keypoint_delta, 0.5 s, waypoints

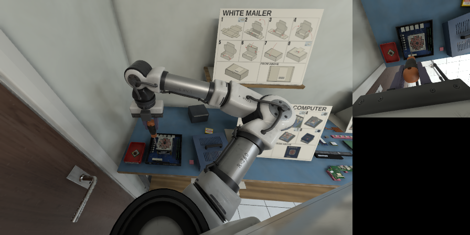R -102 375 324, 1 100 0, 100 -1 -1, 31. Base. Head -16 45. Camera 621, 0 71 71, 100 0 0

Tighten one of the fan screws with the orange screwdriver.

R498500498534499461465500538 B500501501 E500500
